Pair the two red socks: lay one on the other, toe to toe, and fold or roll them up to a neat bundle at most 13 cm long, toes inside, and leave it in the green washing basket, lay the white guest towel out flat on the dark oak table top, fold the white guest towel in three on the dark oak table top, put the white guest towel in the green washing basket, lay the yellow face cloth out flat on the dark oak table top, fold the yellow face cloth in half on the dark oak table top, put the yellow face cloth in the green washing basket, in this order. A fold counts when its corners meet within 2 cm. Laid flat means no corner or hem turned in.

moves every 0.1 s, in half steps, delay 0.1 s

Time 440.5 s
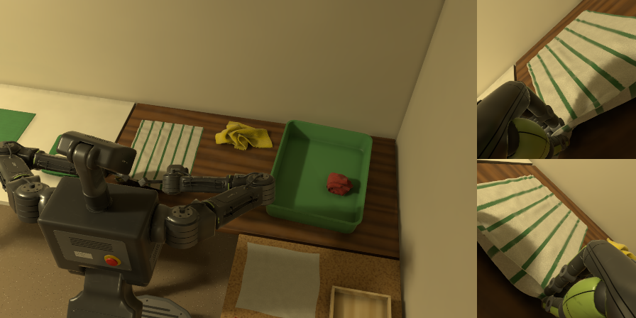C546 R453857556500598521499479598000t516535626i520549625m504551627r488547622l472549609e529804508 L402857565505598520474521406000t515461625i522451625m504452626r487453622l473451609e317804538

R498524475530500502500 L498524475531500491500
R498522477528500501500 L498524477529500492500e496538482
R497512486517500500500 L496514484518500496500
R498502494
hold
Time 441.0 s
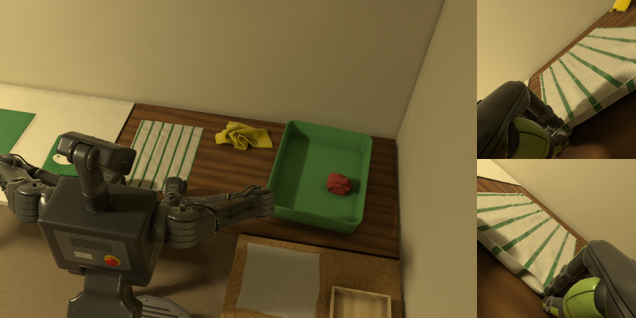C546 R452863551500591542499458591000t516535626i520549625m504551627r488547622l472549609e528815503 L402862560511591541476542412000t515461625i522451625m504452626r487453622l473451609e316814533

hold
L500498500t501486495
R499496498t500512496i500498499m500498498r499504500l500503501 L499496498t501491497i499503499m500500499r500496500l499496500
R499496496t500503498i501508501m500506499r500507499l499508501 Lt500501498i500493500m500491499r500489500l499491500
R499496496t500496499i501514501m500513500r499518502l499514501 L501496496t500508500i500488501m500489499r500486500l499483501
R501496496t500495499m500512499r500513500l500510500 L501496496t500510500i500485501m500486500l500488500
R500496494i500513500r500509500 L500494494i500490499m500491500r500492500l501494499
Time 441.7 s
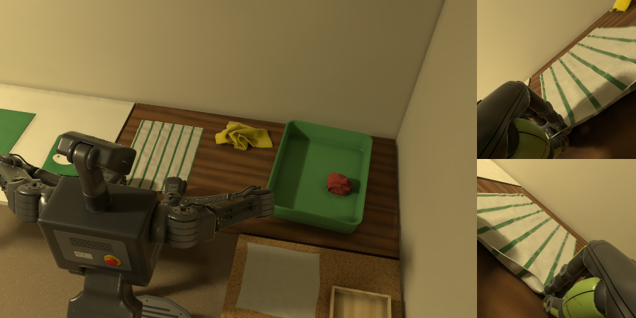C546 R452862551500591542498458591004t515536624i521554627m504557626r487555622l471557610e528815503 L402862560511591541476542412002t515462624i521445626m504445625r487444622l472442610e316814533

R500496494498500501500i500504499m500502499l501504499 L500496494496500501500i500497499m500496500l501498499
R499496492494500500500t500496500i500504499m500503500r500504500l501507499 L499498492494500502500t500505500i500498499m500497500r500495500l500496500
R498496490491500499500t500488500i500509499m500510500r500511500l500510500 L498498490490500502500t500514500i500490500m500489500r500489500l500488500
R498498488487500500500i500510500l500511500 L498496488488500502500t500515500r500489500l500489500
R497498486485500499500m500507500l500508500 L497498486486500503500t500515500
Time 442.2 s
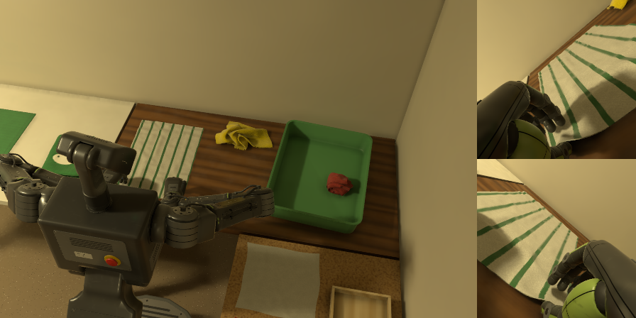C546 R452862549500592538498462592025t515527624i521567625m504567625r487568622l472569609e528815504 L401861558510592537476538411024t515472624i521433625m504433625r487433622l472431609e316813533

R497498486485500499500 L497500486485500505500t500511499
R497500486485500499500 L497502486485500505500t500509500
R499500485485500499500 L498502484484500504500
R497498486483500500500 L498500484484500504500
R497498486483500500500e498484511 L498500484485500505500t500503501
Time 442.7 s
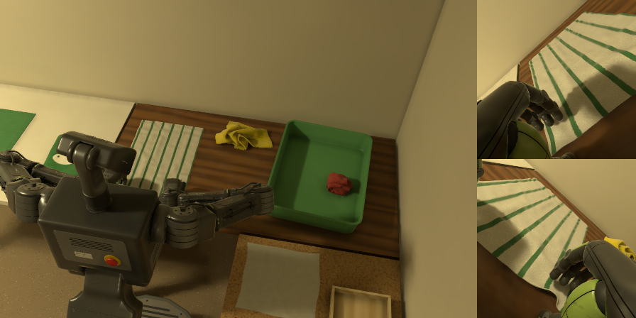C546 R451862546500597526499474597040t515519624i521574626m504574625r487575622l472577609e528813505 L401861555507597525475526407043t515484623i521426625m504426625r487425622l473423609e316811535

R497498486485500499500 L499500485485500505500t500501501
R497500486485500499500 L498498488484500504500t500499501e503484508
R498496488485500499500 L498494488484500504500t500496500
R499488492485500499500 L498488490486500503500t500494500
R501474497487500498500 L501476497489502504500
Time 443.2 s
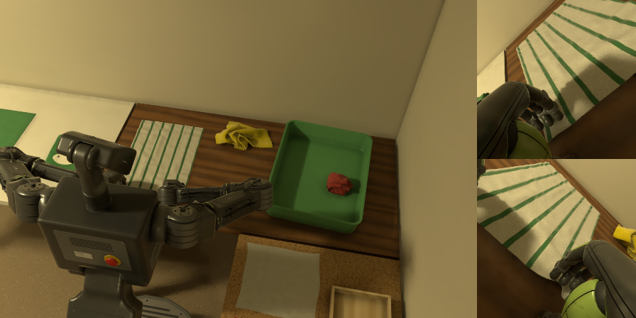C546 R450863542500599511499489599040t515519624i521574626m504574625r487575622l472577609e527810507 L400862551503599510474511404046t515487625i521426625m504425625r487425622l473423609e317808536

R501462504489500500500 L502460506491500503500
R502450512494500500500 L503448514492500503500
R504446516496500499500 L504444516t500499500
R503464509 L502462510498500501500
R501486502
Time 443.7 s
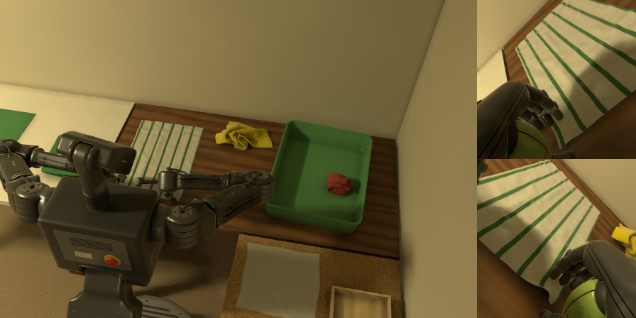C546 R450852543500600501499499600040t515519624i521574626m504574625r487575622l472577609e527803510 L400851552500600501473501404040t515481625i521426625m504425625r487425622l473423609e317801539

hold
hold
hold
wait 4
R512518515500504500500t500512500i500487500m500488500r500488500l500488500
R522536530500508500500e509508488
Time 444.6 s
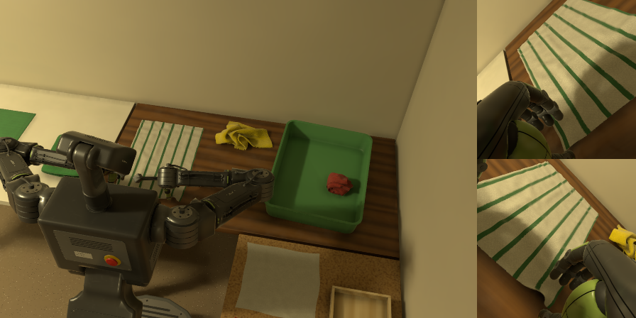C546 R450851544500600500499500600040t515519624i521574626m504574625r487574622l472576609e527802510 L400850553500600500474500404040t515481625i521426625m504425625r487425622l473423609e317800539

R524542532500510500500t500512500i500491500m500489500r500489500l500489500 L501500497
R520538527500510500500t500503500i500496499
R515532518500508500500t500502500
R509526512t500501499i500497499
R504524505t500506498i500496499m500498499
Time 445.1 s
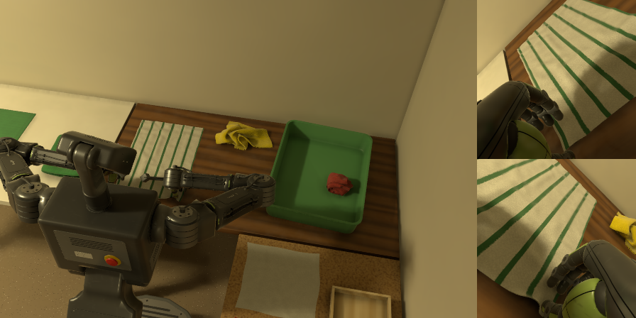C546 R456861551500600500507500600015t515531624i521561625m504561625r487561622l472563609e529806508 L400850553500600500474500404040t515481625i521426625m504425625r487425622l473423609e318800539

R500520500t500501500i500501500m500499500
Rt500504500i500499500m500499500r500495500l500495500
R501504496t501506499i500498500m500499500
Rt501508498i499496499m500498499r500495500l500495500
Rt501506498r500497500l501497500
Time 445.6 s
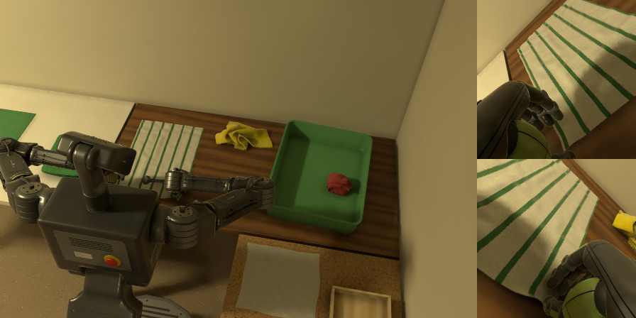C546 R456864552500600500507500600006t516538623i521558625m504559624r487557622l472559609e529808507 L400850553500600500473500404040t515481625i521426625m504425625r487425622l473423609e318800539

Rt500501500i500499500m500499500
Rt499497501i500501501m500500501
Rt499495501i500502501r500499500
R502504495t499496501l500499500
R507504495t500496501r500499500
R512504493
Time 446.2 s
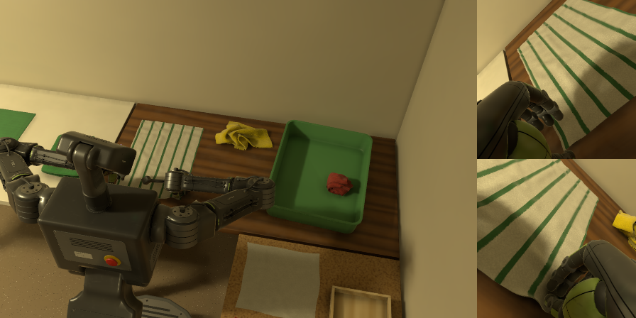C546 R456864552500600501507499600003t515538623i520556624m504557624r487555622l473557609e529808507 L400850553500600500474500404040t515481625i521426625m504425625r487425622l473423609e318800539

R516502492
R512482493t499497501
R507460495i501502501e509474501
R501442497t499497501i501503501m500503501r500507500l500505500e505466507
R499442498r501506499l501505499e503468508
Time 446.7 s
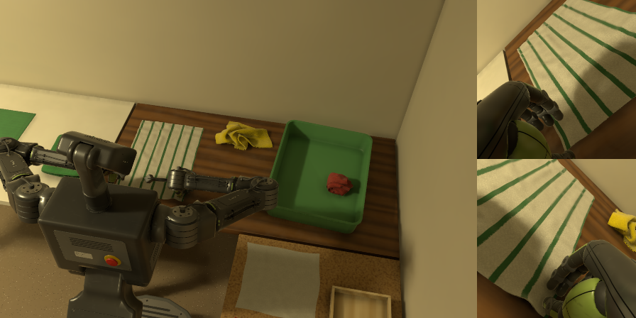C546 R459861551500600500507500600008t515535624i521558625m504558625r487554622l473556609e531805505 L401850553500600500473500404040t515481625i521426625m504425625r487425622l473423609e318800539

R499462498r500506500l500505500
Rr500503500l499504500
R501496497l499503500
hold
hold
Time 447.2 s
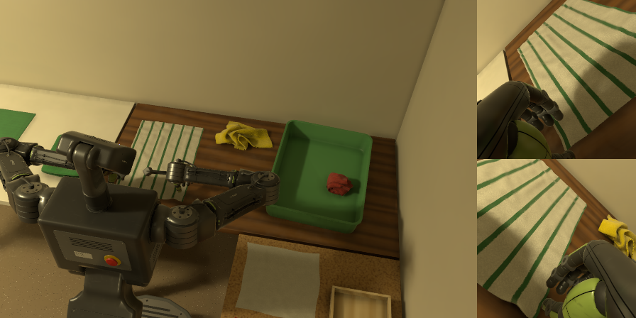C546 R459853551500600500507500600012t515533624i521561626m504560625r487561622l472563609e532800506 L400850553500600500473500404040t515481625i521426625m504425625r487425622l473423609e318800539

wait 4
R501500538t500490500i500510500m500511500r500510500l500510500 L505502543t500503500i500497500m500497500r500497500l500497500e501488504
R503502580t500483500i500517500m500515500r501511500l500513501 L508506588500498500500e505486507
R506504598m500515500r500511500l500513500 L510506609500496500500r500498500e512492510
R506502598r500509500l500508500 L510506611500496500500e520496514
R505502596502500499500 L511506609e525500516
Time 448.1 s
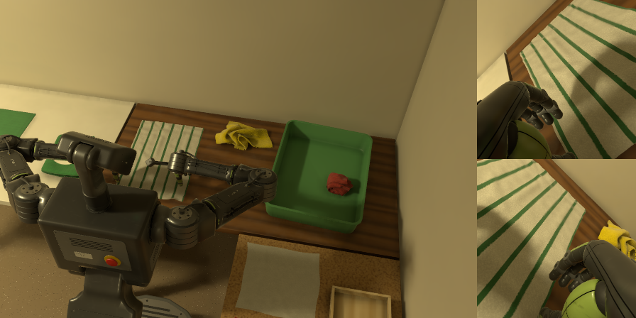C546 R460853562500600500508500600036t515521624i521573626m504572626r488571622l472574610e529800509 L402851565500600500474500403045t515483625i521424625m504423625r487422622l473421609e319798541

R504502594 L510506605502498499500e530498519
R505502596502498499500 L511506607502496499500e535500521
R505500596 L511506607e542502523
R507502595 L511506607502496499500e547502524
R507502595 L511506609e553504523
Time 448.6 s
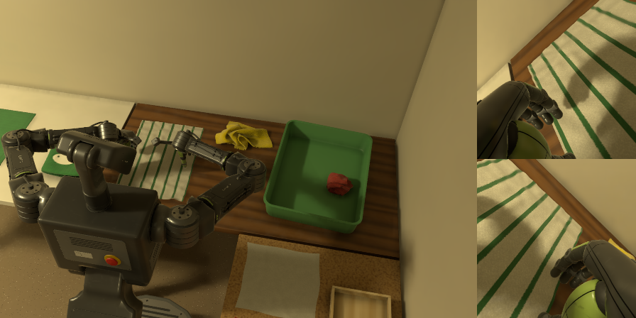C546 R461855591500600499507501600046t515516624i521577626m504577626r487578622l472579609e520799518 L405854597499600499477499403046t515484625i521423625m504423625r487422622l473421609e328798546

R505500596 L511506607502496499500e562504524
R505500592 L511504600e565504521
R503500556 L507500561e545504513
L502498518e517502505
hold
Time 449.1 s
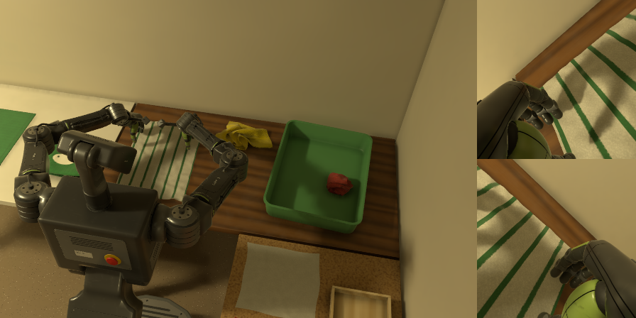C546 R463856614500600499507501600047t515516624i521577626m504577626r487578622l472579609e506799527 L408856622500600499480499402046t515484625i521423625m504423625r487422622l473421609e343799552

R501494496502500499500
hold
hold
R500500500 L500500500
L502500499
